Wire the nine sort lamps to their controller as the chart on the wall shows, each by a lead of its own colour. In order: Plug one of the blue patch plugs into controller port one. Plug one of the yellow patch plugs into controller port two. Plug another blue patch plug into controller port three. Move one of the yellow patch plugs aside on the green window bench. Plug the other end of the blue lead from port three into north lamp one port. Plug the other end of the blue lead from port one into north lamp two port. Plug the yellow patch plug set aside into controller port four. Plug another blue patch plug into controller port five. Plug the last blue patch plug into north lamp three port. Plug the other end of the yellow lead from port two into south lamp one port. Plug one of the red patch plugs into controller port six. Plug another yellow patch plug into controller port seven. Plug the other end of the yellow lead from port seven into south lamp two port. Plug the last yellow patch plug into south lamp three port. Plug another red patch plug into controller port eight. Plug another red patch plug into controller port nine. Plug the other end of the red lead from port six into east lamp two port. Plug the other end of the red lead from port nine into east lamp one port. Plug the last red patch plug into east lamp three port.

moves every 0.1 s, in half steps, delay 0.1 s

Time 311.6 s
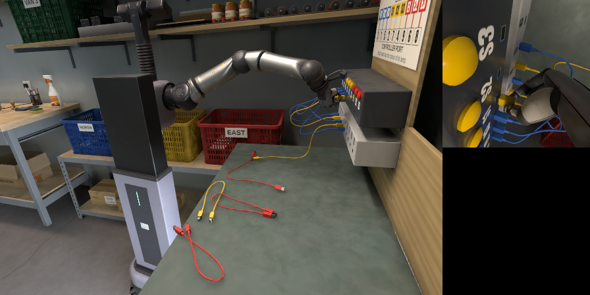C523 R607557486582510556489599499000t511532603i513550605m505538552r492536547e519522516

R524496497t509533480
R526496496
R521496497
Rt508532481i508464477
hold
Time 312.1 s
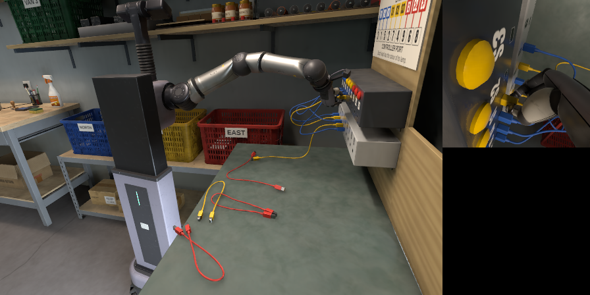C523 R609556486582510556489599499000t509534602i513552605m505538552r492536547e520524513

hold
hold
hold
Rt506516493i504478491
R510500501t501500500i500499500
R505500501t500498500i500501500
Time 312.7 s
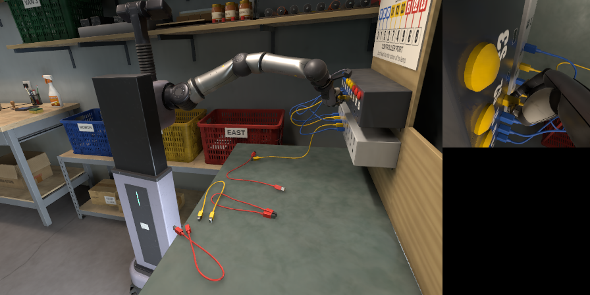C523 R609556485582510556489599499000t505534601i513553606m505538552r492536547e520524513

R499500503t501497500i500502500
R490498503t501497500i500503500
R479494503t501498500i500504500e499492517
R465490500i500501500e497486523
R451486496t502496501m500499502r500499502
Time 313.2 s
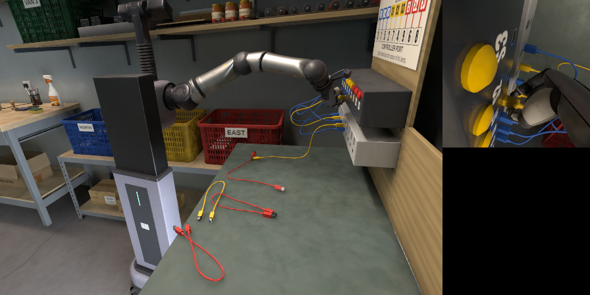C523 R608556485583509555490599499005t506529602i513557606m505538552r492536547e520522516

R429474498t504495502m500499505r500499504
R408462506r500499504
R387452513t503497501m500500502r500499504
R376450522t503498501m500498503r500499504e458442567
R370458524497500502500m500498504r500499504e456450570
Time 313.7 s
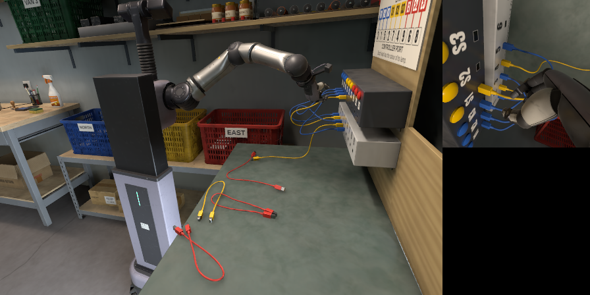C523 R589549486583509555490599499010t511524604i513556606m505537557r492535552e513510526

R365468524493500504500r500499503e457460572
R367482523486502508500m500500502e460472577
R372494520476506514500m500501501e467488585
R387514518464510521500m500501501e476512593
R404534515454512528500e487536600
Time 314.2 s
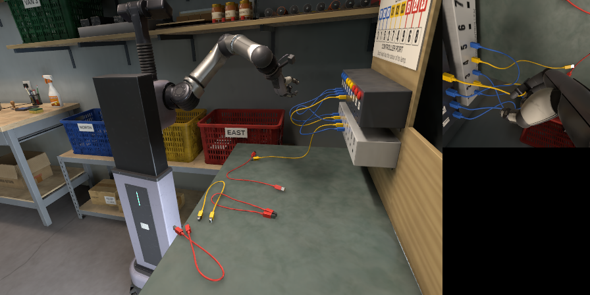C523 R562546490584521550483598487010t512523604i513556606m506535560r492534555e505505544

R426562512446514530500m500501501e497560602
R443584506442514532500m500501501e504580600
R455602503441514530500m500501501e504598597
R462610502441512530500e501612595
R466614502438512530500e490622592
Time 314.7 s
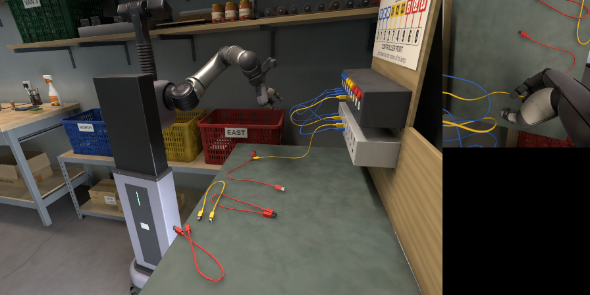C523 R549565490580554526461579453010t512523604i513556606m506537562r492534555e505522565

R469618499437510528500e479632587
R473620497436510526500e466642580
R476620495438510525500e458652567
R479620496437510523500e444654554
R483618494438508521500e433658540
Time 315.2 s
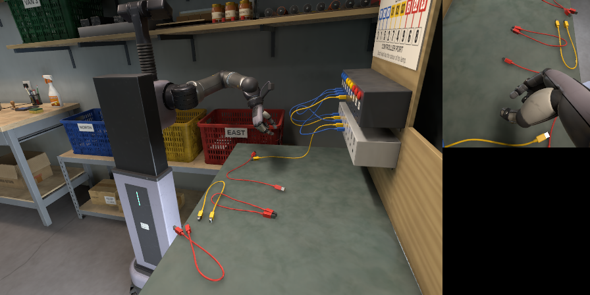C523 R544591489568573491445542428010t512523604i513556606m506537562r492534555e498551581

R484614496440508517500e423650527
R486606496444508515500e423640508
R489594497452506512500e431618497
R491578496459504510500e442598488
R492556498470504508500
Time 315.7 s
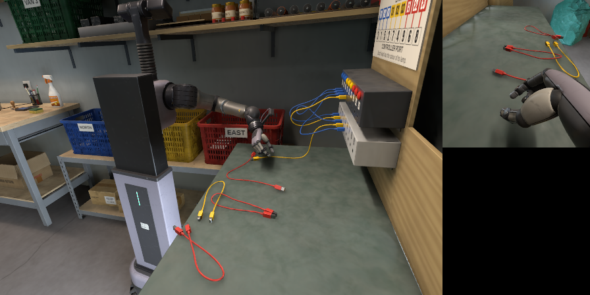C523 R542611487559570461439508421010t512523604i513556606m506537562r492534555e485576583

R492536498480504505500
R496518500
hold
hold
hold
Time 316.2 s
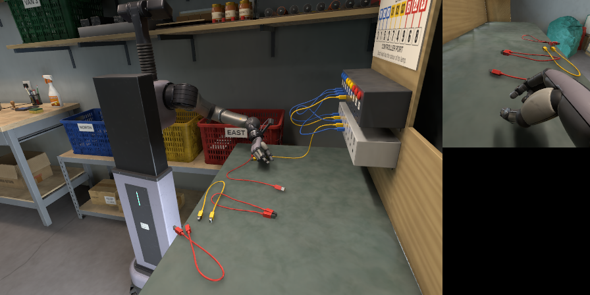C523 R541618486557567452437497422010t512523604i513556606m506537562r492534555e479586581

hold
hold
hold
R500498500
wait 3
B499500500
B493499499
B481498498
B466496496
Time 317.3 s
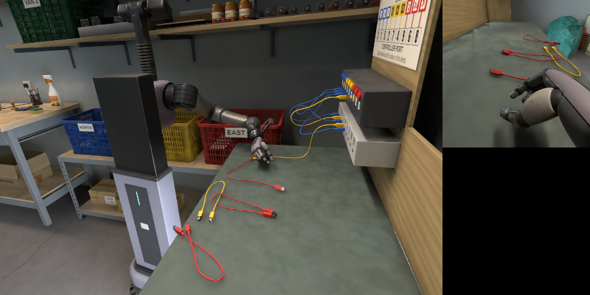C523 R540618485556567452437497422010t512523604i513556606m506537562r492534555e478586578

B454495494
B444494493
B439493492
B436493492
B437493492
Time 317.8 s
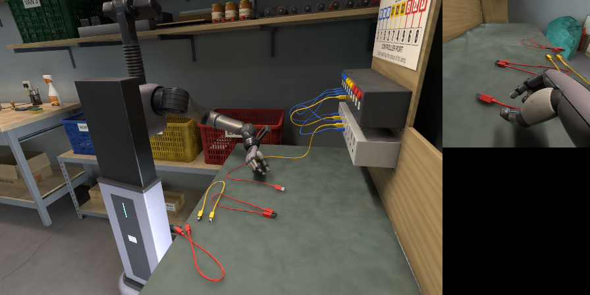C523 R530617456555567450435497424010t512523604i513556606m506537562r492534555e470586549

B442494493
B450494494
B461496495
R501500506 B474497496
B489499498
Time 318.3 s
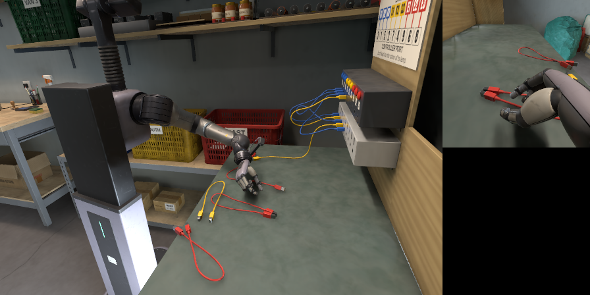C523 R519617430554567450434498425010t512523604i513556606m506537562r492534555e462586528

hold
hold
hold
hold
hold
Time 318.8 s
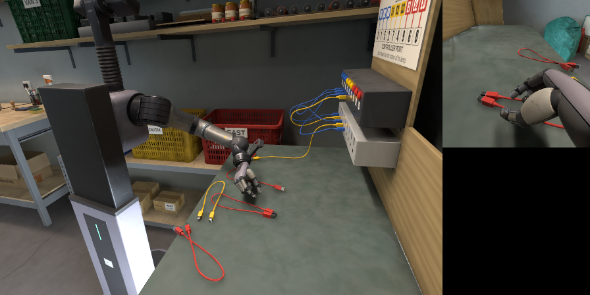C523 R519618428554567449433497426010t512523604i513556606m506537562r492534555e462586525

hold
hold
R502504496t501496500i500502499
R507512489502500499500
R516524479
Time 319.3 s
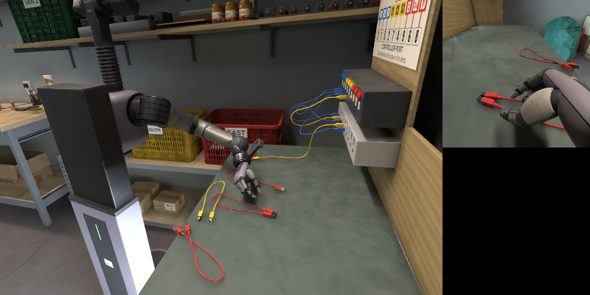C523 R519618427554567449433497426012t512522604i513557605m506537562r492534555e462586525

R520534472502500496500t500499500
R520538474
R516534479502498496500
R507526484
R501520486
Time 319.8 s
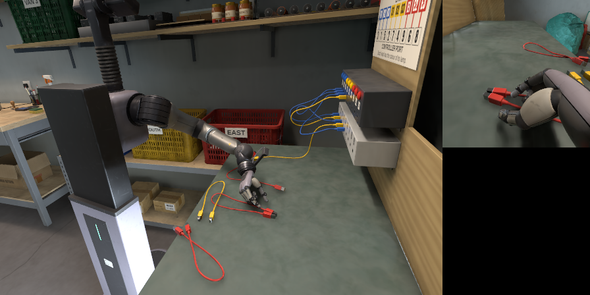C523 R523625422556567450434500425015t513520604i513558605m506537562r492534555e467589520

R500512484
R501506483e510512485
R508502482
R513500483
R515500486
